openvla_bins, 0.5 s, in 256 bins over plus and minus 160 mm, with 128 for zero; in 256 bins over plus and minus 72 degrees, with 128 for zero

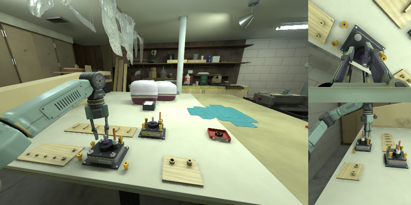R -245 148 479, 0 96 28, 89 -13 45, 29. Base. Camera 376, 0 -96 -28

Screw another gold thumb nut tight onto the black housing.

72 156 105 128 78 114 62 128 128 128
